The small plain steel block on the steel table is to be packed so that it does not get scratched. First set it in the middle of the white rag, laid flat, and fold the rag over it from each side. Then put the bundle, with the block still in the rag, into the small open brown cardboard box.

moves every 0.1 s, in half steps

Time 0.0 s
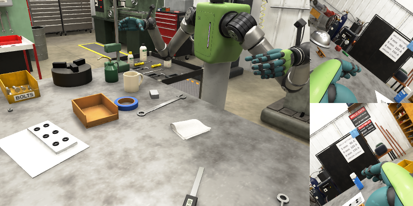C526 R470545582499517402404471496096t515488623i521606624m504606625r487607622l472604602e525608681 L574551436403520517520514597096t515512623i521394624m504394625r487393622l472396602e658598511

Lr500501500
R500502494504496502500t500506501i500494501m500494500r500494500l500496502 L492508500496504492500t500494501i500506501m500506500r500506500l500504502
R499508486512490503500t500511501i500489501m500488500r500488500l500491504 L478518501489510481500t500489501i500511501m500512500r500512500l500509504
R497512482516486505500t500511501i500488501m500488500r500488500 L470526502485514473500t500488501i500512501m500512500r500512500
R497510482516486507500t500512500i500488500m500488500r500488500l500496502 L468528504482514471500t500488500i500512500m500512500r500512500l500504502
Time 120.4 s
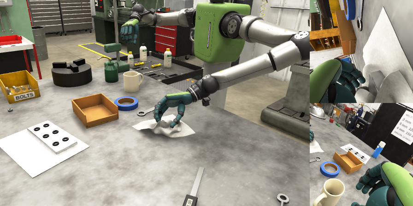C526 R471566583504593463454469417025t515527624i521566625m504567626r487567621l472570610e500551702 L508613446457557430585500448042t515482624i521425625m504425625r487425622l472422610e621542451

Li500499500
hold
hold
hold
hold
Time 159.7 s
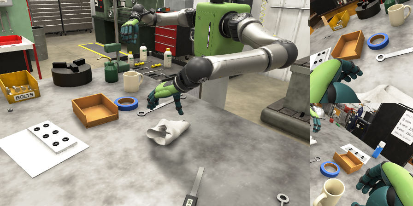C526 R471566583504593463454469417025t515527624i521566625m504567626r487567621l472570610e500551702 L510595441505597525587508452080t515501626i521407626m504406625r487405622l472402606e602549448

L487504483490498503500i500511500m500512501r500512500l500507503
L485506483488498503500t500497499i500511500m500511500r500512500l500510503
L485506483488498503500t500492500i500504500m500505500r500505500l500511502
L487504483490498503500t500493500m500501499r500504500
L487504481490498503500t500489499i500505499m500503499l500505500e492494498
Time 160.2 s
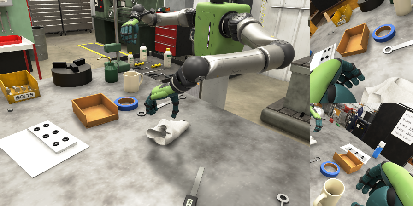C526 R471566583504593463454469417025t515527624i521566625m504567626r487567621l472570610e500551702 L506596436502599515588505452056t515490625i521418626m504419625r487419622l473416609e600549448

L487506481488498503500t500500499i500502500m500502500l500501500
L485506483488498505500t500497500i500502500m500502500l500502500
L487506483490498503500t501485498i500508499m500504499
L485506483490498503500t500498500i500501500m500501500
L485506483488498503500
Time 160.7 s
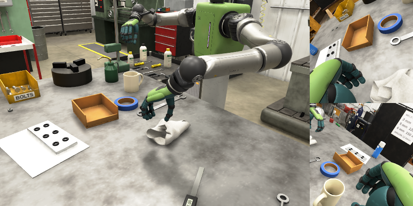C526 R471566583504593463454469417025t515527624i521566625m504567626r487567621l472570610e500551702 L502598430500600505589503454038t516478623i521426625m504423625r488421622l473419609e597549448

L487504485490498503500m500498501
L493502488494498502500
Li500499500
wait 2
Lt500501501i500498501
Lt500507501i501492501m501495500r500506498l500501500
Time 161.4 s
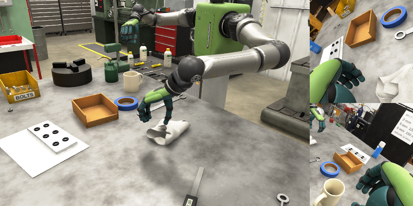C526 R471566583504593463454469417025t515527624i521566625m504567626r487567621l472570610e500551702 L500599428498600501589502455048t515485624i521421626m504422625r488421622l473419609e597549448

Lt500516501i502483501m501486501r501523488l502516497
Lt500522499i502481499m502478500r502538465l506535483
Lt500520498i502483498m502478500r502530456l506538462
Li501489498m501486499r501512461l502522459
hold
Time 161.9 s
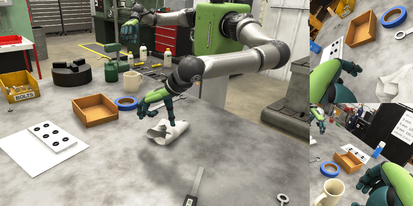C526 R471566583504593463454469417025t515527624i521566625m504567626r487567621l472570610e500551702 L500599428498600501589502455096t515511623i524396625m506395626r490461574l478462573e597549448

Ll501500490
hold
L504500508498500502500l501500497
L524500533489502511500
L543502558481504519500
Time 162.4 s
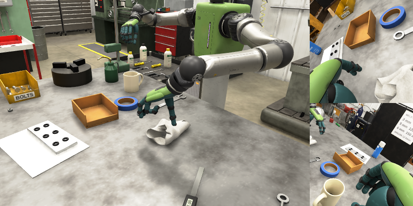C526 R471566583504593463454469417025t515527624i521566625m504567626r487567621l472570610e500551702 L502599431495600497589503454096t515512623i524394624m506393625r490460567l479462561e602548448

L552502571479506521500l500500499
L548510570481506521500
L533528548489504515500r500500499l500499499
L520544529496502506500
L509554514
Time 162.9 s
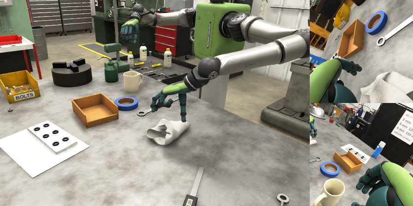C526 R471566583504593463454469417025t515527624i521566625m504567626r487567621l472570610e500551702 L512604445480597483586509450096t515512623i524394624m506393625r490460566l478461560e621540451

L504554508
L500546502
L500540500
L500538500
L500534500
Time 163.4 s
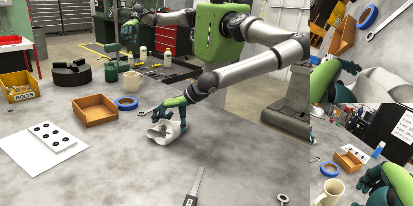C526 R471566583504593463454469417025t515527624i521566625m504567626r487567621l472570610e500551702 L512616446480597483586509449096t515512623i524394624m506393625r490460566l478461560e619543450

L500520500
L500506500
hold
hold
Lt500497501i500507501m500504500
Lt500496501i500508501m500505500
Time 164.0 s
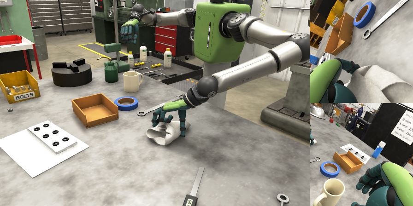C526 R471566583504593463454469417025t515527624i521566625m504567626r487567621l472570610e500551702 L512619446480597483586509449096t515511623i524399625m506396625r490460566l478461560e618544450

Lt500495501i500507501m500505500
Lt500495501i500506500m500505500
Lt500494500i500505500m500505500
Li500505500m500505500
Lt500496500i500505500m500505500
